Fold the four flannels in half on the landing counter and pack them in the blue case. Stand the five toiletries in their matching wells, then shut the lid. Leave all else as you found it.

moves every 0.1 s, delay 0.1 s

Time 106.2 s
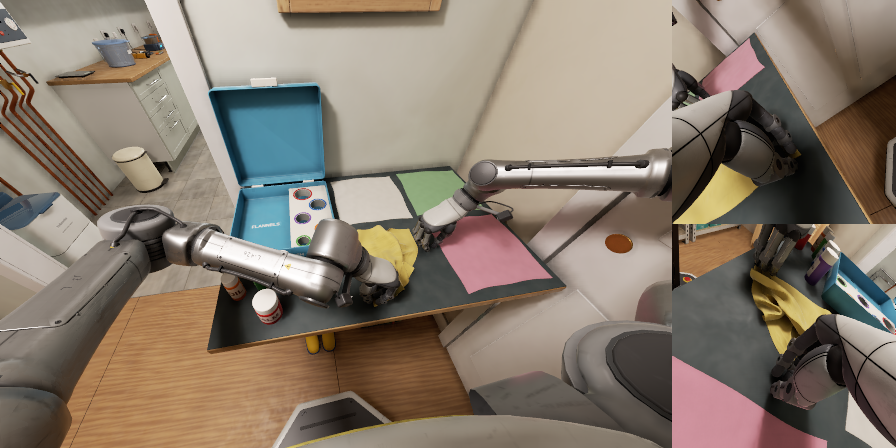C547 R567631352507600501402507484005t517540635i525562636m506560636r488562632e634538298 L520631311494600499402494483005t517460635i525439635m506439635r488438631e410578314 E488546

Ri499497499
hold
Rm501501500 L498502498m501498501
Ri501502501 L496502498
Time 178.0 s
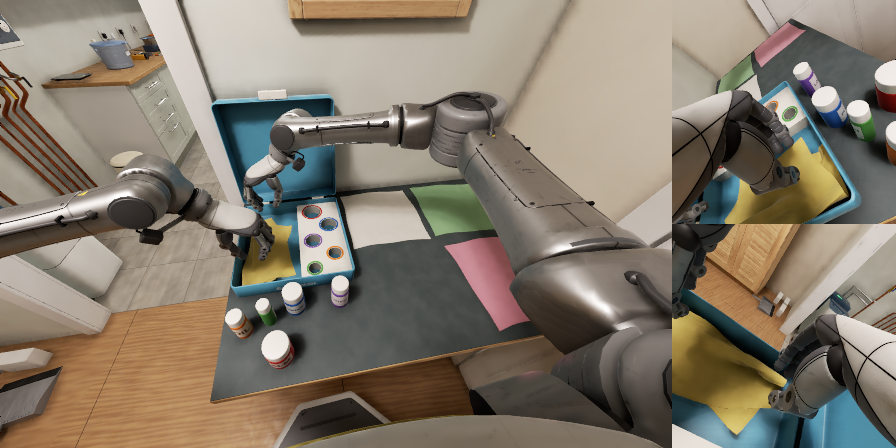C547 R449607370500600500401500483026t515529634i525572636m507571636r488572632e554542344 L449607326501600500401501483025t515470634i525429635m507429635r488428632e354555271 E488546

R499499499500500502500t499494500i500506500m499507500r500507499 L502500501500500501500t499507500i500493500m500493500r500493500
R498499499501500503500t499491500i500509500m500510500r500509500 L503500502t498509500i500490500m500490500r500490500
R497499499501500505500t498490500i500510500m500511500r500510500 L504500503500500501500t498510499i500490500m500490500r500489500
R496500500501499506500t498489500i500510500m500511500r500510500 L504501504500500502500t498510499i500490500m500490500r500490500
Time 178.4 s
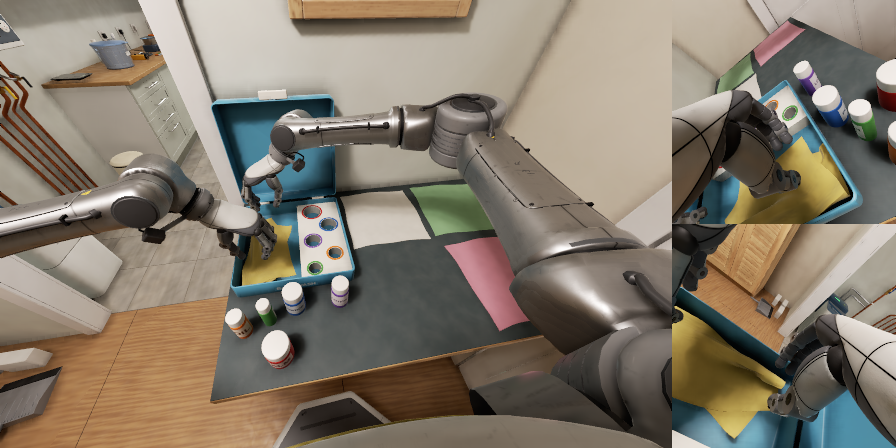C547 R448607370497600501401497483038t514524634i525578636m506578636r488579631e554543344 L449607327500600500401500483039t514477634i525421635m507421635r488421632e355555272 E488546

R495501500501499506500t498489500i500511500m500510500r500511500e500507500 L504502504500500502500t499507500
R494500500502499507500t498489500i500511500m500510500r500511500 L504502504500500502500e504498508
R494500500502500507500t498489500i500511500m500510500r500511500 L504503503e505498508
R495501500501500507500t498489500i500510500m500511500r500511500 L505503503500500502500e505502508
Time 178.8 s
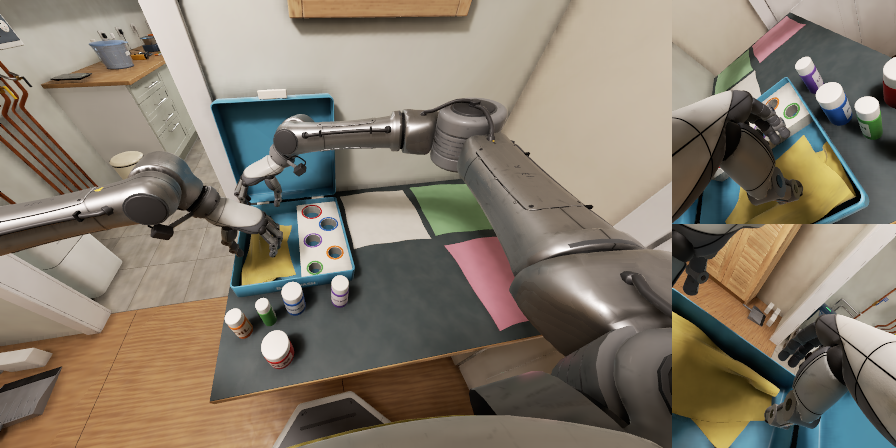C547 R444607371488599502402488482066t512510634i525592636m506592636r488593631e555545344 L450608329497600500401497483059t512487634i525412635m507412635r488411632e356554275 E488546

R495501500501499507500t498489499i500510499m500511499r500510500 L504503503
R495502500501499506500t498490499i500510499m500511499r500510500 L504504503500500502500
R495501500502500506500t499491499i500507500m500510500r501509500 L504504503
R495502499502500507500t499494499i500505500r501507500 L503504503500500502500
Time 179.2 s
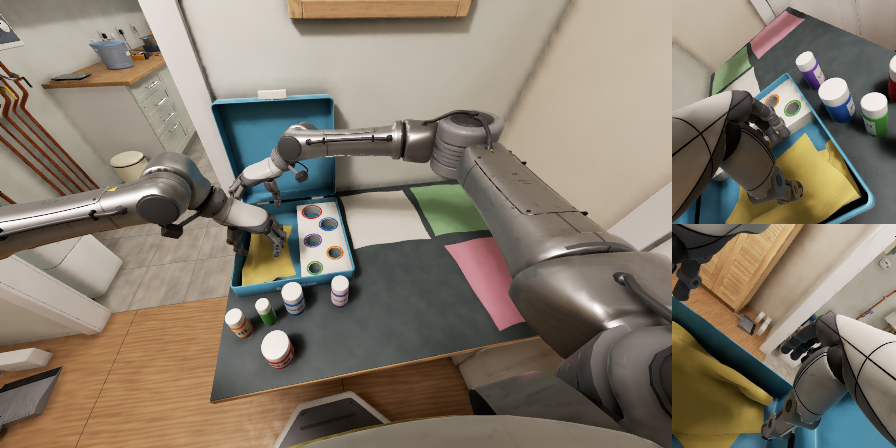C547 R441608371478597504404479481094t510496634i525606635m506606635r488607631e556550344 L451610331495600499402495483059t512487634i525412635m507412635r488411632e358556278 E488546

R495502499501499507500i500503499r500503500 L503504503
R495502500501499507500i500502500 L504504503500500502500
R495503500502499507500 L504505502
R496503499502500507500 L503506502500500502500
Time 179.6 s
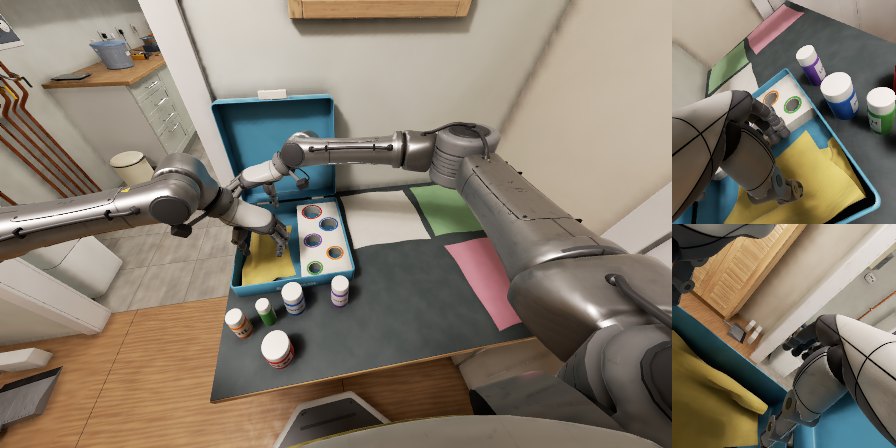C547 R438609372468595506407470480104t509490633i525612635m507612635r489613631e558556344 L452612333492600499402492483059t512487634i525412635m507412635r488411632e360557281 E488546

R496502499501500507500 L503506502
R495503500501499506500 L503505502500500502500
R495504500501499506500 L503505502
R495504499501499507500 L503505502500500502500
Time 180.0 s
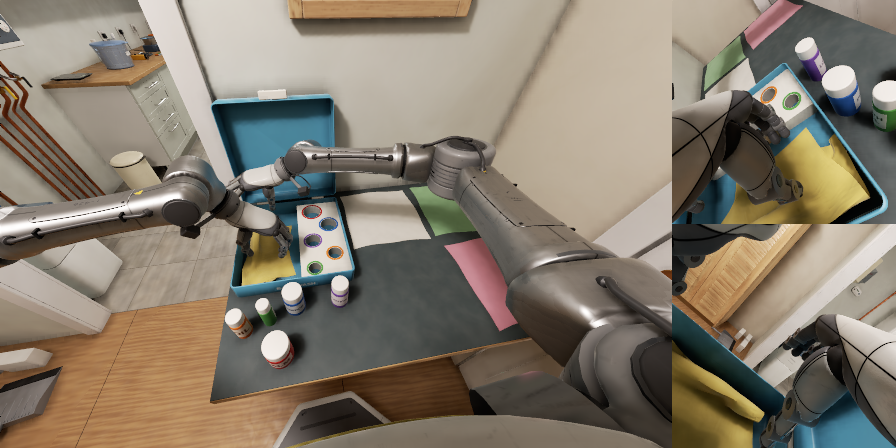C547 R435611372459591507410461478104t509490633i525612635m507613635r488613631e558562344 L453615334490599498402490483059t512487634i525412635m507412635r488411632e362558283 E488546

R496504500502500507500 L503506501
R496504500502500507500 L503506501500500502500
R495504499501499506500 L503506501
R495506499501500504500 L502506501500500501500
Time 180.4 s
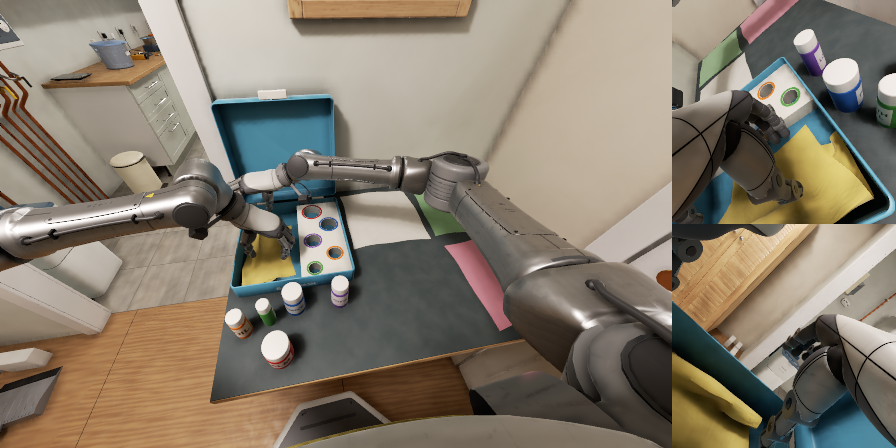C547 R432613373450586509415453476104t509490633i525612635m507613635r488613631e558570342 L454618335487599498402487483059t512487634i525412635m507412635r488411632e364560285 E488546

R495507500501500502500 L502507501
R495509500500500501500 L502508500
R496511499 L502509500
R496511499 L501509500
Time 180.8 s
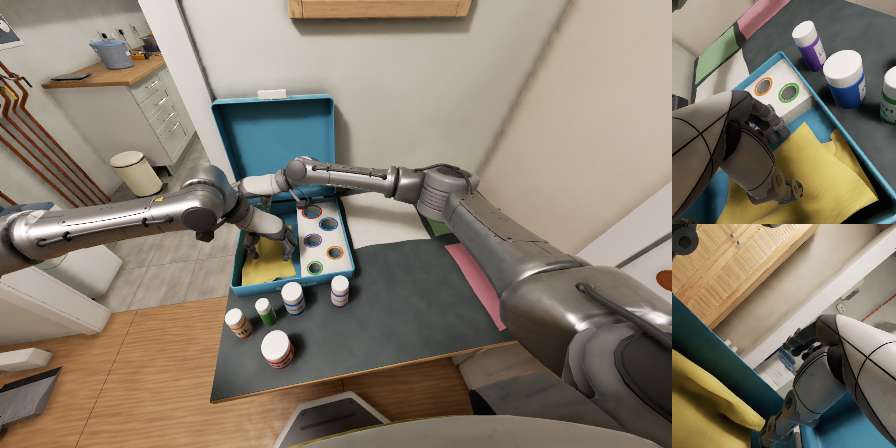C547 R430616373446584509417450475104t509490633i525612635m507613635r488613631e556576341 L455622336486599498402486483059t512487634i525412635m507412635r488411632e365562286 E488546

R497510499 L501507500
R498507500e493506498 L501505500
R499504500e494503499 L502503500
R500501498e497502499
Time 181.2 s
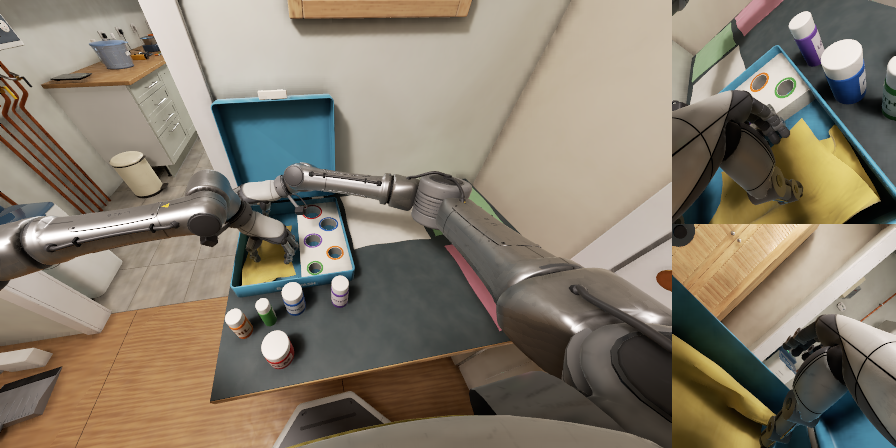C547 R428621373446584509417450476104t509490633i525612635m507613635r488613631e554579340 L455625336486599498402486483059t512487634i525412635m507412635r488411632e365564286 E488546

Re497501500
hold
hold
R500500499 L500502499
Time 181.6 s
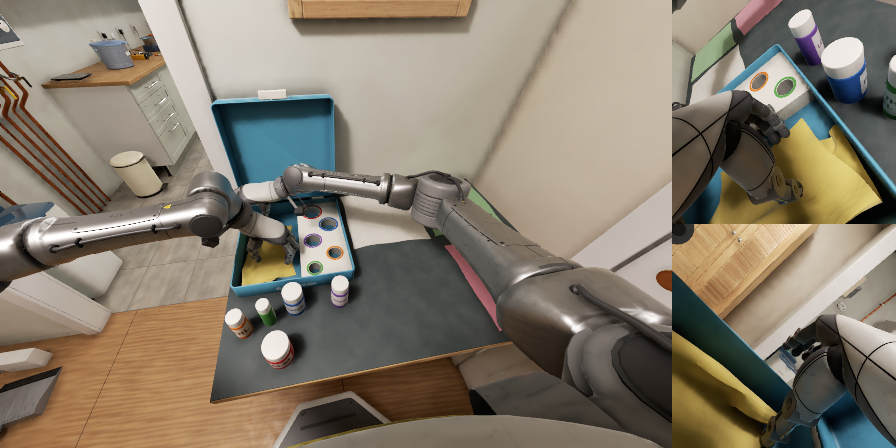C547 R428622373446584509417450476104t509490633i525612635m507613635r488613631e553579340 L455626336486599498402486483059t512487634i525412635m507412635r488411632e365565286 E488546

R498502499 L500504499
R497503498 L500506499
R498503498 L501507499
R498503498 L501506498
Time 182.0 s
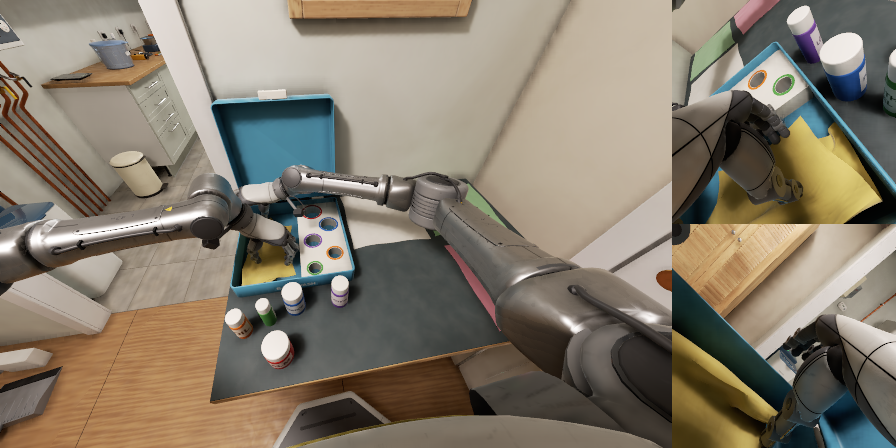C547 R427623373446584509417450476104t509490633i525612635m507613635r488613631e552580340 L455628336486599498402486483059t512487634i525412635m507412635r488411632e365566286 E488546

R499502498 L501504498
hold
R500500498 L500501499
hold
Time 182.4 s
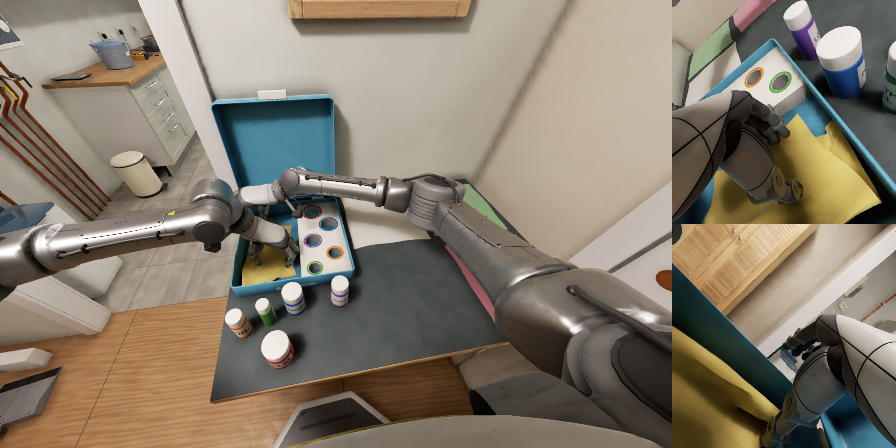C547 R426624373447584509417450476104t509490633i525612635m507613635r488613631e551580340 L455629336487599498402486483059t512487634i525412635m507412635r488411632e365567286 E488546

Li500499501
hold
R501501498t500501500 Lm500499501
L501500500m500499500
hold
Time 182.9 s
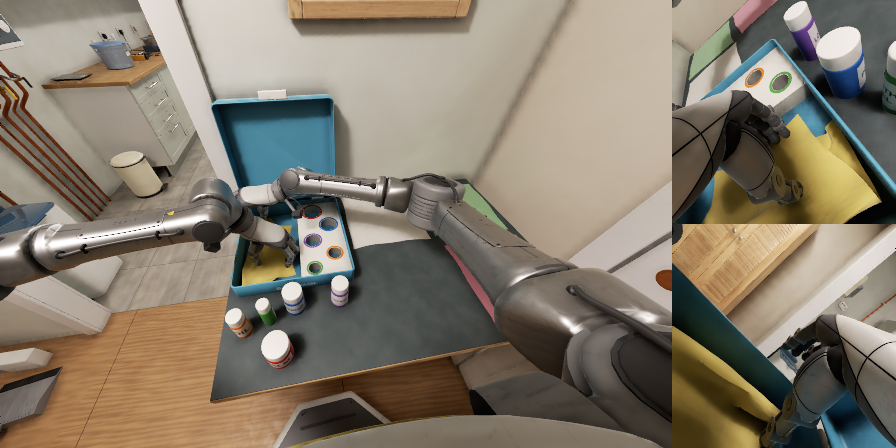C547 R426624373447584509417450475104t509490633i525612635m507613635r488613631e551580340 L455629336487599498402487483059t512487634i525412636m507411635r488411632e365567286 E488546

R500502499
R500502499500500501500 L500500499
hold
R501501498 Lm500501500
Li500499499
hold
Rt500501500 L501499499
